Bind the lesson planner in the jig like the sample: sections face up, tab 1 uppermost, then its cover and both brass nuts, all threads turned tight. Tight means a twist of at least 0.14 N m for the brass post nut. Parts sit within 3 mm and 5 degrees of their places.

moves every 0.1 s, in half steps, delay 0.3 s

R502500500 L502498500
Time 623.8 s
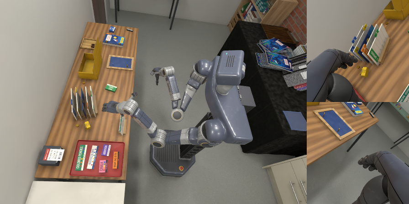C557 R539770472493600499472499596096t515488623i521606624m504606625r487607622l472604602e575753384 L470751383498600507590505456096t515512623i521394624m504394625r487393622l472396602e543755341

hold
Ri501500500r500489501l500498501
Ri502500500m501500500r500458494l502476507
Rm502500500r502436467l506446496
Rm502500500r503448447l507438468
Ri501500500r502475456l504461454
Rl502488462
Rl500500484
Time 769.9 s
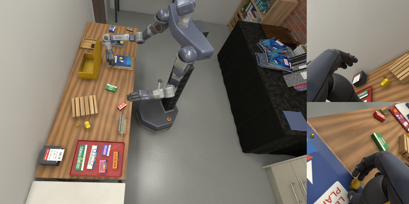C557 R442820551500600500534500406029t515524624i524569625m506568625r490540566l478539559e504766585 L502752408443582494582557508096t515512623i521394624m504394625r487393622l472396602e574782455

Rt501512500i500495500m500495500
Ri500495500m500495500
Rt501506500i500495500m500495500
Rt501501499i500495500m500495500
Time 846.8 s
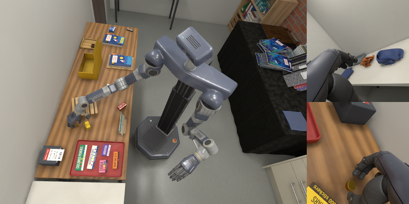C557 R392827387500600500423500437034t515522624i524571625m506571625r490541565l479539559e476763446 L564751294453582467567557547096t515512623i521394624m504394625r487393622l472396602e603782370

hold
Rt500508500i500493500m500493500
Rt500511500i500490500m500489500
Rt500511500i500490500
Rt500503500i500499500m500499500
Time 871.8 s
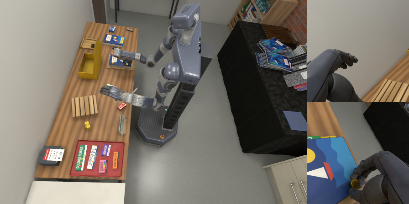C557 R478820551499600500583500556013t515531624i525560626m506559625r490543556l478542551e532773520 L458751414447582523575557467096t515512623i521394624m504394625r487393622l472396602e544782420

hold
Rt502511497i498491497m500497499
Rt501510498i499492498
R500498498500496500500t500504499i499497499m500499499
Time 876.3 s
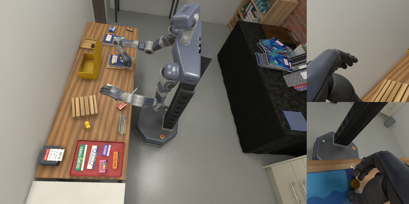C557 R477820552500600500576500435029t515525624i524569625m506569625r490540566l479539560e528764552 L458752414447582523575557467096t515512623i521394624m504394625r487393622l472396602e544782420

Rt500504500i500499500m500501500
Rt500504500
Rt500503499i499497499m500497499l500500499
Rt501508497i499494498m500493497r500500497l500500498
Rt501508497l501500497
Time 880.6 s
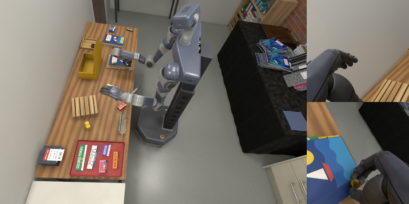C557 R477820550500600500586500550013t515532624i524561626m506560625r490543556l478542551e530772518 L458752414447582523575557467096t515512623i521394624m504394625r487393622l472396602e544782420

hold
hold
R502498500500496500500t501506499i499495499m500497499
R500498500500490500500t499500500i500499500m500499500
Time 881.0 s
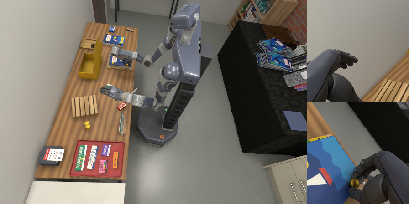C557 R477820550500600500592500540013t516532624i524561626m506560625r490543556l478542551e526768515 L458752414447582523575557467096t515512623i521394624m504394625r487393622l472396602e545782420

R500498500500476502500t500499500i500502500m500502500
R502498500500460502500t500497500i500502500m500503500
R502500502500430502500t500496500i500503500m500504500
R502500502498404500500t500494500i499505499m500507500r500499502l500499501
R504500503498392500500t499496500m500506500r500498506l501497503
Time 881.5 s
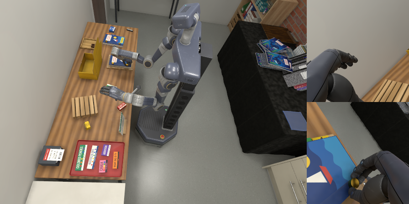C557 R477820550500600500588500547016t516531624i525563626m506561626r490543556l478542551e528769515 L458752414447582523575557467096t515512623i521394624m504394625r487393622l472396602e545782420

R504500503500390502500r500499504l500499504
R504500503500390502500r501497504l501499503
R504500501500390500500r500498504l501500506
R504500501500390500500
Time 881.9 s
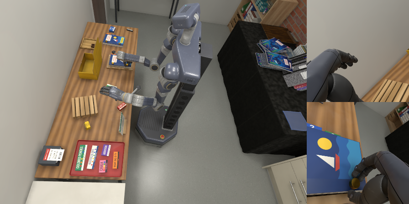C557 R477820550500600499542501591027t516526624i524568625m506568626r490542558l478541552e544778517 L458752414448582523575557467096t515512623i521394624m504394625r487393622l472396602e545782420

R502500500498392500500r500500502
R502498502498400502500r500500502
R502500502498408502500
R502500502500414502500r500501501
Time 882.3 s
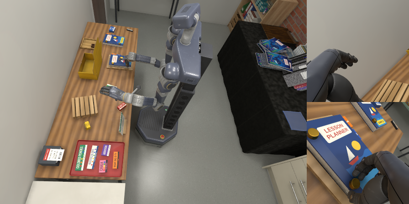C557 R478820550500600500461500592029t515525624i524569625m506569626r490540564l479539558e567782522 L459752414448582523575557467096t515512623i521394624m504394625r487393622l472396602e545782420

R502500502500416502500
R502500502500418502500
R502498502498416502500
R502498500498412502500
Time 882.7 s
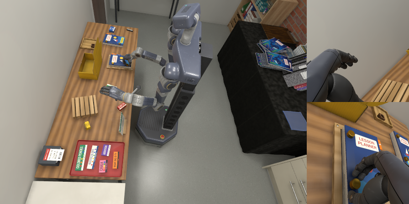C557 R478820551501600500410501544029t515525624i524569625m506569626r490540566l479540559e577782523 L458752414447582523575557467096t515512623i521394624m504394625r487393622l472396602e544782420

R500498498500408502500
R500498500500400502500
R500498500500392502500
R500498500500388500500
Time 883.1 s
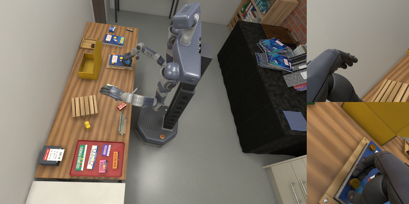C557 R478820551500600499402500482029t515525624i524569625m506569626r490540566l479540559e569782522 L458752414447582523575557467096t515512623i521394624m504394625r487393622l472396602e544782420

R502498500500390500500
R502498500500390500500
R504498501500398500500
R504498503500422500500
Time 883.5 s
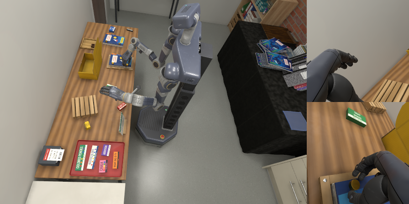C557 R477820551500600500443500418029t515525624i524569625m506569626r490540566l479540559e547779527 L458752414447582523575557467096t515512623i521394624m504394625r487393622l472396602e545782420

R502498500500444500500
R500498498500450500500
R498498498500450502500e485484536
R500500498500448502500e493482556
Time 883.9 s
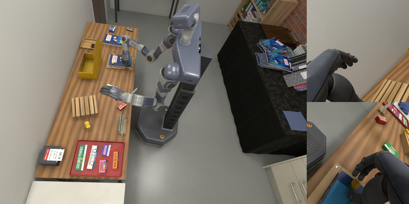C557 R477820551500600500512500401029t515525624i524569625m506569626r490540566l479540559e534772537 L458752414447582523575557467096t515512623i521394624m504394625r487393622l472396602e545782420

R502500500500444500500e492474560
R502500500500442500500e484470552
R504500501500450500500e485472538
R504500501500472500500
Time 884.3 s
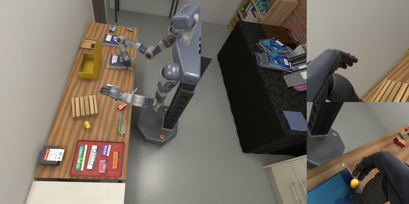C557 R477820551499600500549500413029t515525624i524569625m506569626r490540566l479540559e530769544 L458752414448582523575557467096t515512623i521394624m504394625r487393622l472396602e544782420

hold
hold
Rt500501500i500499500m500498500
Rt500505500i500491500m500495500
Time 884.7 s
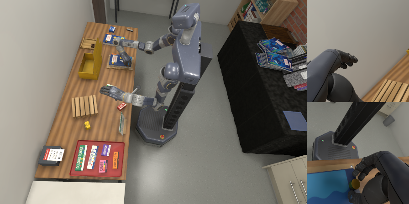C557 R477820551500600500576500435029t515525624i524569625m506569626r490540566l479540559e528764552 L458751414447582523575557467096t515512623i521394624m504394625r487393622l472396602e545782420

Ri500490500m500494500
R502498498t500504500i500496500m500494500
Rt500504500i500497500m500494500
Ri499500500
Ri499498500m500498499
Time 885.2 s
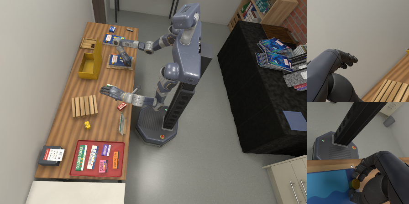C557 R477820551500600500576500435020t515529624i524563625m506565626r490540566l479540559e528764552 L458752414448582523575557467096t515512623i521394624m504394625r487393622l472396602e545782420

Rt501507498i499496499m500497498r500500498l500500498
Rt501512496i499494498m500495497r500500497
R502498500500512500500m500494497l500500497
R502498500500530500500i499493498m500493497r500500497
R502498498500560500500t501509498i500494499m500494498r500500497l501501498
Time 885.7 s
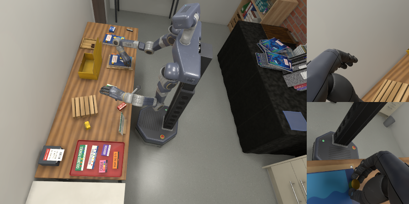C557 R477820551500600500576500435016t515531624i523561626m506562626r490540565l479540558e528764552 L458752414447582523575557467096t515512623i521394624m504394625r487393622l472396602e545782420

R502498498500590500500l501501498
R502498498500604500500r500500497l500501498
R502498498500608500500l500500498
R502500498500610500500
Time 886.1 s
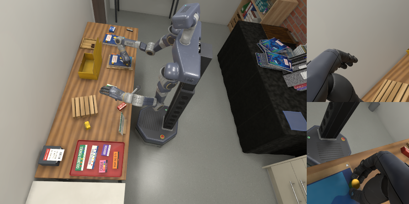C557 R477820551500600500550500413014t515531624i524560626m506561625r490540561l479540556e531766552 L458752414448582523575557467096t515512623i521394624m504394625r487393622l472396602e545782420

R502500498500612498500t502511497r500501498l500500498
R502500498500612498500t502512496i498495498
R502500498502610498500t502514496i498494498m500494498l500501498
R502500498502610498500t503515496r499501499
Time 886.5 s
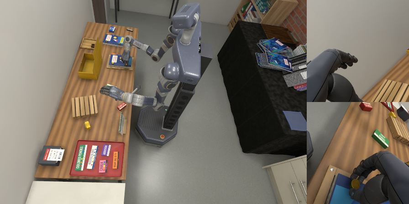C557 R477820551500600500470500405014t514531624i525559626m506560625r490540559l479540553e546776544 L459751414447582523575557467096t515512623i521394624m504394625r487393622l472396602e545782420

R502500498500610500500t503514496
R503500496500602500500r500501499
R501500496502594498500i498493497r500501499
R501502496502588498500
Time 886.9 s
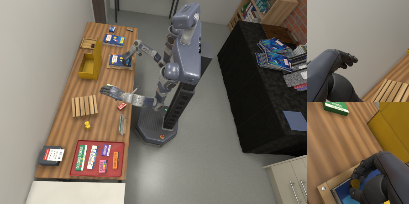C557 R478820552500600500409500459013t515532624i524560626m506560625r490542557l478541551e563782529 L458752414448582523575557467096t515512623i521394624m504394625r487393622l472396602e545782420

R503502496502584498500
R503502496500582498500
R500502498500584498500
R500500498500588498500
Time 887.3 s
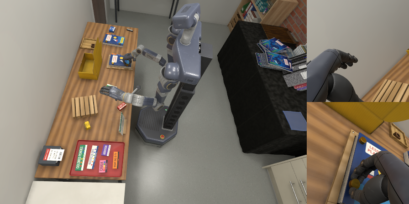C557 R478820551500600500404500527013t515532624i524561625m506561625r490543556l478541551e575782521 L458752414447582523575557467096t515512623i521394624m504394625r487393622l472396602e544782420

R500500498502594498500
R500500498502602498500
R500500500500608498500
R500500500500612498500
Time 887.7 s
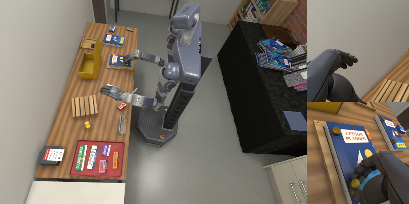C557 R478820551500600499440500580013t515532624i524561625m506560625r490543556l478541551e574782523 L458752414447582523575557467096t515512623i521394624m504394625r487393622l472396602e544782420

R500498498500606498500
R500498498500580500500
R502498498498556500500
R502498498498546500500
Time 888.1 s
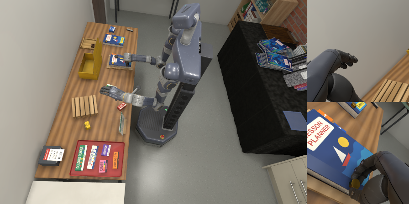C557 R477820551500600500516500599013t515532624i524560625m506560625r490543556l478541551e554781529 L458752414447582523575557467096t515512623i521394624m504394625r487393622l472396602e545782420

R500498498500544500500t501511497m499495498
R500496500500544500500t501509497i499494498m499496498e461486478
R500496500500544500500e460484454
R500496500500546500500e460480443
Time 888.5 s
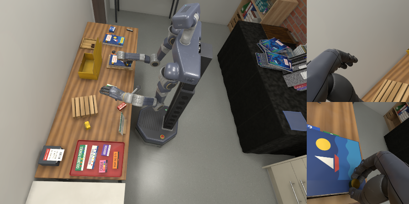C557 R477820551500600500556500583013t516532624i524561625m506560625r490543556l478541551e541777529 L458752414447582523575557467096t515512623i521394624m504394625r487393622l472396602e545782420

R502498498500546500500i499495499e459474451
R502498498500546500500t502510497i499494498m500495498e459470461
R502496498500538500500t502512497i499492498m500494498e464474475
R502498498500520500500t502513496
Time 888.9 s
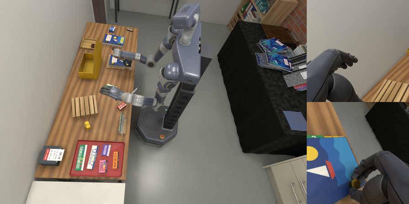C557 R477820551500600500581500559014t515532624i524561625m505561625r490543556l478541551e533773521 L458752414448582523575557467096t515512623i521394624m504394625r487393622l472396602e544782420

Ri498491497
hold
hold
R502498500500496500500t500508498i499495499m500497499
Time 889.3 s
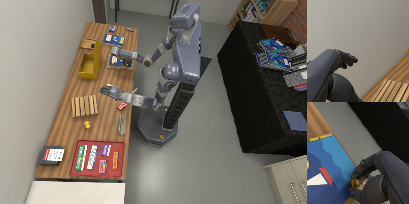C557 R477820550500600500592500539013t516532624i525561626m505560625r490543556l478541551e526769515 L458752414448582523575557467096t515512623i521394624m504394625r487393622l472396602e544782420

R502498500500490502500t500501500i500499500m500499500
R502498498500476502500t500499500i500501500m500501500
R502498500500460500500t500498500i500502500m500503500
R502498502500430500500t500496500i500503500m500504500
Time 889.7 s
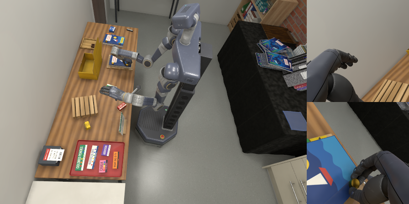C557 R477820550500600500591500541013t516532624i524561626m505560625r490543556l478541551e526769515 L458752414447582523575557467096t515512623i521394624m504394625r487393622l472396602e544782420

R502500502500404502500t500494500i500506500m500508500r500499501l500499501
R504500501498392500500m500507499r500497503l500499504
R504500501498390500500t499497500i499504499m501504499r500498506l500499503
R504500501500390500500m501501500l501499506
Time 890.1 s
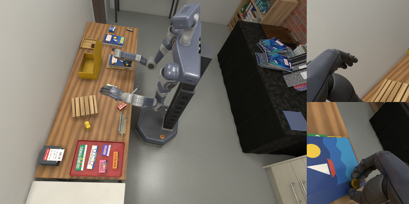C557 R477820550500600500567500574020t516529624i525564626m505564626r490543556l478541551e534773515 L458752414448582523575557467096t515512623i521394624m504394625r487393622l472396602e544782420

R504500501500390502500r500500503
R504500503498390502500r500500502l501499504
R504500503498390500500r500500502l500500502
R502500502500400502500i500499500r500500502
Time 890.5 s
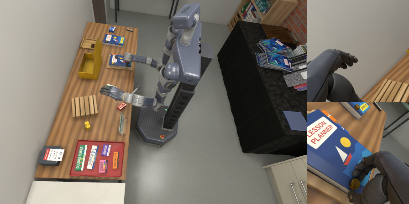C557 R477820550500600500490500600029t515525624i524569625m506569625r490540562l479540556e556781520 L459752414448582523575557467096t515512623i521394624m504394625r487393622l472396602e544782420

R502500500500410502500r500500502l500500501
R502500502498416502500r500500502
R502500502498418500500
R502500502500418502500
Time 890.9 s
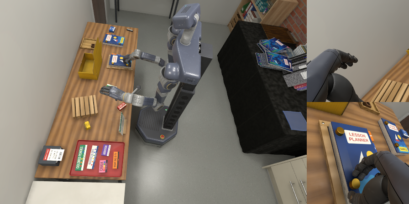C557 R478820550500600500423500563029t515525624i524569625m506569625r490540564l478539559e574782523 L459752414447582523575557467096t515512623i521394624m504394625r487393622l472396602e544782420

R502500502500416502500
R502498500500412502500
R500498498498408502500
R500498500498398502500
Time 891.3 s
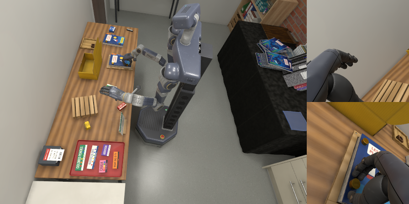C557 R478820551500600500400500507029t515525624i524568625m506568625r490540566l479539560e575782522 L458752414447582523575557467096t515512623i521394624m504394625r487393622l472396602e544782420

R500498500500392502500
R500498500500390502500
R502498500500388500500
R502498502500388500500
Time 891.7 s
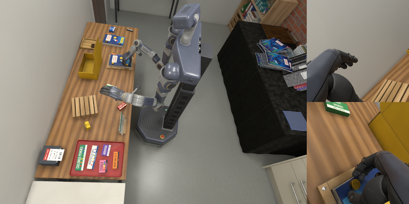C557 R478820551500600500420500439029t515525624i524568625m506569625r490540566l479539560e559782523 L458752414447582523575557467096t515512623i521394624m504394625r487393622l472396602e544782420

R502498502500396500500
R502498500500418500500
R502498500500438500500e462476517
R502498498500446502500e475480522
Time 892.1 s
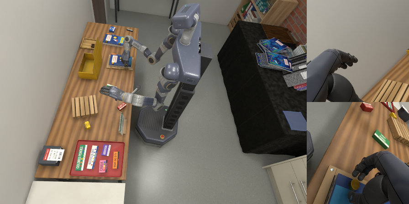C557 R477820551500600500491500400029t515525624i524568625m506569625r490540566l479539560e539776533 L458752414447582523575557467096t515512623i521394624m504394625r487393622l472396602e544782420

R501498496500446502500e489480545
R500500498500442500500e492476562
R502500500500440500500e489470559
R504500501500438500500e483468548
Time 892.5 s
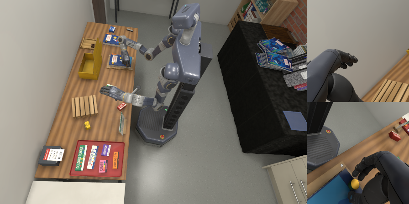C557 R477820551500600500539500408029t515525624i524568625m506569625r490540566l479539560e530770539 L458751414447582523575557467096t515512623i521394624m504394625r487393622l472396602e544782420

R504500501500454500500
R502500500500480500500
Re497494506
R502498498
